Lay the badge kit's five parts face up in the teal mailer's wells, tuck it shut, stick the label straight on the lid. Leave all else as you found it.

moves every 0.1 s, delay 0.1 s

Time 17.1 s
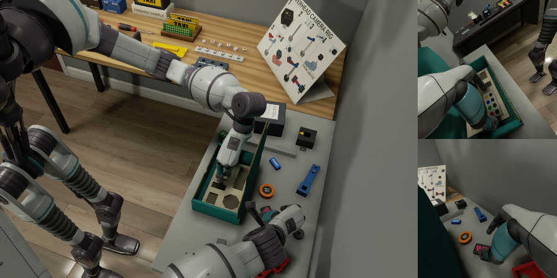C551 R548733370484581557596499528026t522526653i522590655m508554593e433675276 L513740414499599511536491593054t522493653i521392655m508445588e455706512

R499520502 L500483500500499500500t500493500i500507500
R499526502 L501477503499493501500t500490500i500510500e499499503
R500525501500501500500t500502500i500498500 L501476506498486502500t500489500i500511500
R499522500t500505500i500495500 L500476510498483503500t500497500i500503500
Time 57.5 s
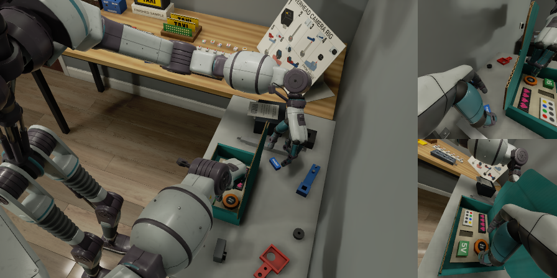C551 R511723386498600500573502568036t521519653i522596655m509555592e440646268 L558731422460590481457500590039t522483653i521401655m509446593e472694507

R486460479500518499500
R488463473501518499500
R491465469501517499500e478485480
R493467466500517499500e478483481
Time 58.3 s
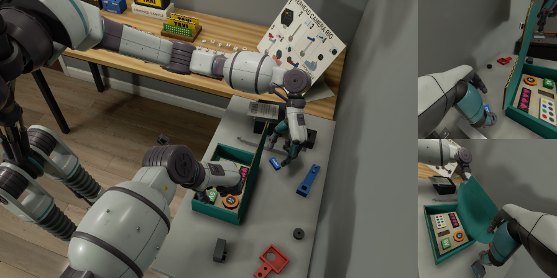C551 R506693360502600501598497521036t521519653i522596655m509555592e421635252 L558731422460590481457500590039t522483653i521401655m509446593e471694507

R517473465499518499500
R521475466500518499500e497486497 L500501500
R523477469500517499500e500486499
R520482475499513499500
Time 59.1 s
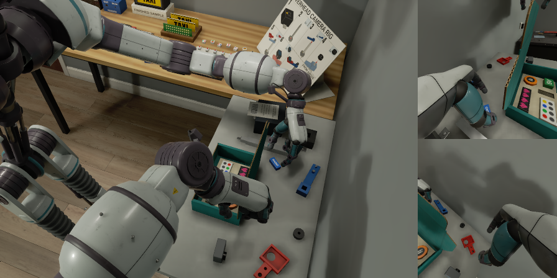C551 R519678340505600500599495486036t521519653i522596655m509555592e419628251 L558731422460590481457500590039t522483653i521401655m509446593e471694507

hold
L501509502500501500500t500498500i500502500
L502519504500502500500t500496500i500503500m500500499
L502527504500502500500t500498500i500501500m499500500
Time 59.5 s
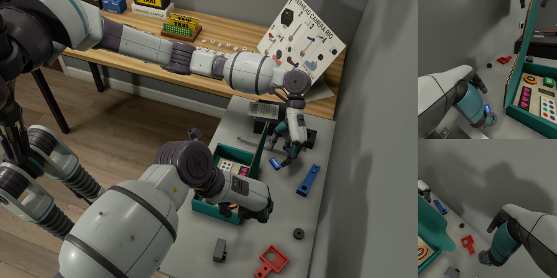C551 R518678340505600500599495486036t521519653i522596655m509555592e420628251 L559735423460590481458500591037t522481653i521403655m509446593e471694506

L501526502t500497500i500503500
L500521501t500494500i501506500m500500497
L500514501t500498500i500503500m500500501
L500507500t500496500i500505500m500500501
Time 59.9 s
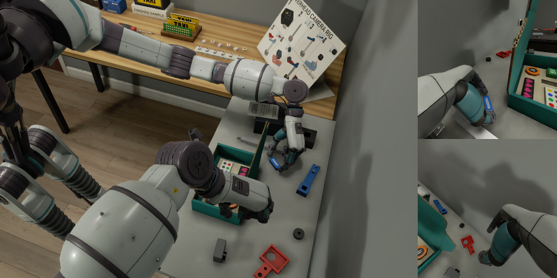C551 R519678340505600500599495486036t521519653i522596655m509555592e420628251 L559744424460590482459500591029t521477653i522407655m508446591e471697504

Lt500497500i500505500
hold
Lt500501500i500501500
Lt500497499i500504499m500500499
Lt501493499i501507499m500500497
Lt501490499i501509499m500501496
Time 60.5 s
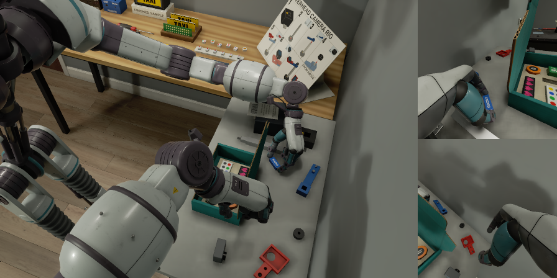C551 R519678340505600500599495486036t521519653i522596655m509555592e420628251 L559745424460590482459500591027t521475653i522411655m508446592e470697504

Lm500500496
Ri500501500 Lt500490499i501510498m500500496
Rt500497501i500506501m499500506 Lm501500496
Rt500487502i502515502m498504525 Lm501500496
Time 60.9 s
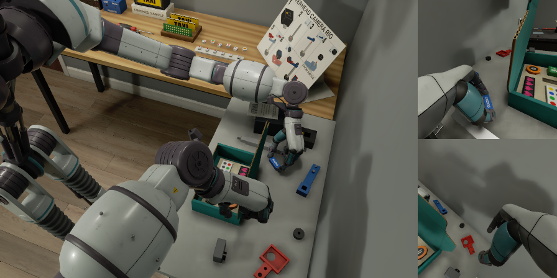C551 R519678340505600500599495486037t521519653i522598655m509554593e420628251 L559745424460590482459500591025t521475653i522411655m508446587e470697504

Rt500476501i505526500m497530551 Lm500500496
Rt500472498i505523498m498558553
Rt500479497i503514498m499569536 Lm500500496
Ri504509498m499549512
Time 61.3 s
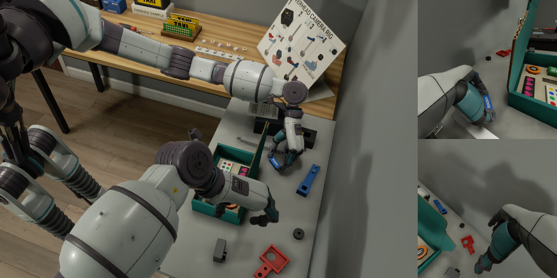C551 R519678340505600500599495486104t521490653i527624655m506605653e420628251 L559745424460590482459500591025t521475653i522411655m509446582e470697504

Rm500524501
Rm500509500 Lm500499498
hold
hold
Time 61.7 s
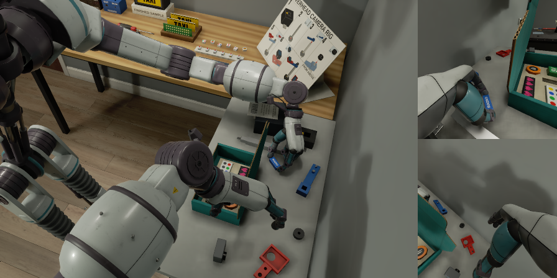C551 R519678340505600500599495486119t521486652i530629654m506631655e420628251 L559745424460590482459500591026t521475653i522411655m509445579e470697504

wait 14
Rt500505502i500497501m500499500 L500492501
Rt500510502i500493501m500495500 L498483504500498501500
Rt500513502i500490501m500492500 L493475514499494502500
Rt500513500i500489500m500490499 L485474526499491503500t502490499m500499500e481494536
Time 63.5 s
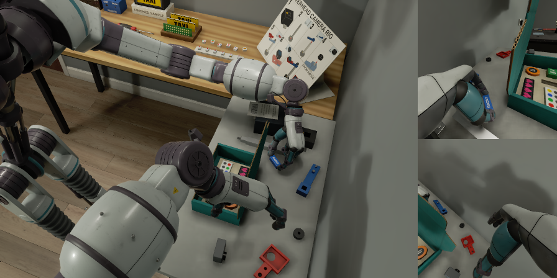C551 R519678340505600500599495486113t521493653i530624655m506628655e419628251 L558740425460590481457500590026t521475653i522411655m509445579e469696508

R499500501t500510500i500490500m500489500 L478475536498489504500e473493545
Rt500509500i500490500m500489500 L473476538497488505500e467493547
Rt500509500i500490500m500489500 L468478535497488506500
Rt500511500i500489500m500489500 L465480529498488506500
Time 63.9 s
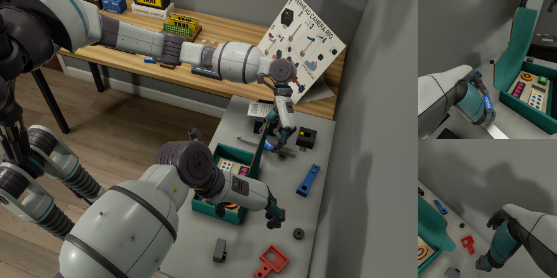C551 R518678341505600500599495486086t521506654i529611655m506615655e419628251 L549729439459587472442499582026t522475654i522411655m509444579e455692528

Rt500510500i500489500m500489500 L460485514498488505500
Rt500509500i500489500m500489500 L456490499498488505500
Rt500509500i500489500m500488500 L457495483497489506500
Rt500508500i500489500m500488500 L461499472497489506500
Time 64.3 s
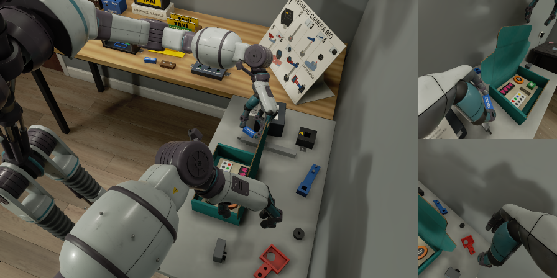C551 R518678340505600500599495486061t521517654i529597655m506601655e419628251 L531723443459583462429496570026t522475654i522411655m509444579e439690542

Rt500508500i500489500m500488500 L468505463498488505500
Rt500509500i500489500m500489500 L475508459498488505500
Rt500510500i500494500m500489500 L482512456497488505500
Rt500511500i500494500m500495500 L487515456498488505500
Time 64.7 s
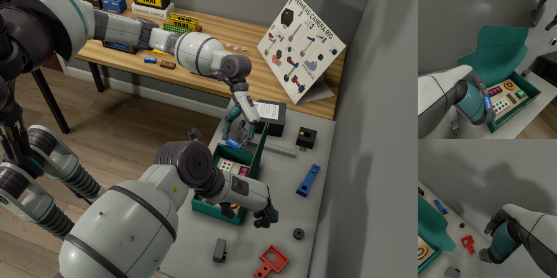C551 R518678340505600500599495486037t521527654i529584655m506586655e420628251 L518725427460578453418492556026t522475654i522411655m509444579e432695541

Rt500504500m500495500 L487518456498488505500
Rt500504500m500497500 L488518458498489504500
Rt500503499i500497499 L490515466498492502500
Rt500502500i501500500 L493511476499495501500
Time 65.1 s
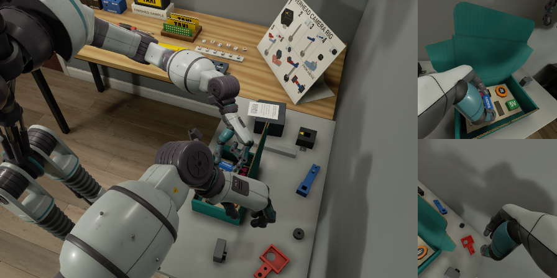C551 R519678340505600500599495486025t521535654i529579655m506580655e420628251 L513732408463574444410487542026t522475654i522411655m509444579e430706532

L496505488500497501500
Ri500501500 L498502497
hold
hold
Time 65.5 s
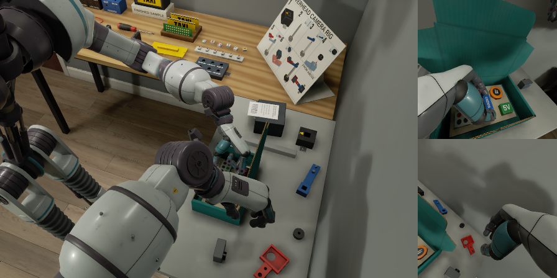C551 R519678340505600500599495486023t521536654i530579655m506579655e420628251 L512734404465574443409487539026t522475654i522411655m509444579e429708529

L494506496498500498500
L488512492497501496500t500490498i501509499
L489514493497501496500
L495512497
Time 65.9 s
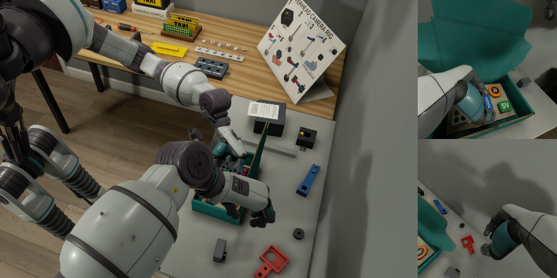C551 R519678340505600500599495486023t521536654i530579654m506579655e420628251 L509737401467573441409491540026t522475653i522411655m509444579e425710529

L499510500
L500507500
L500504500
L500502500
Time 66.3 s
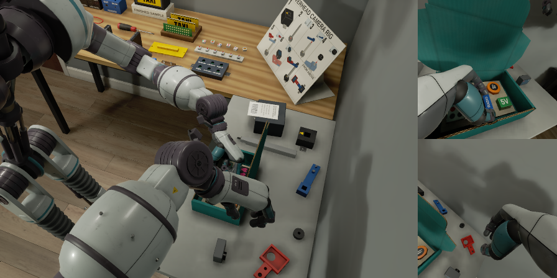C551 R519678340505600500599495486023t521536654i530579654m506579655e420628251 L508741401467573440409492540026t522474653i522411655m509444579e424711529

L502501501
L503501501
hold
Lt500493499i501507499
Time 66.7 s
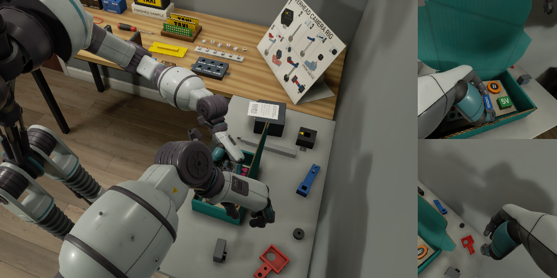C551 R518678340505600500599495486023t521536654i530579654m506579655e420628251 L509741401467573440409492540026t522475653i522411655m509444579e424711529

Lt500497500i500502500
Lt500501500i500499500
hold
Li500499500
Lt500501500i500499500
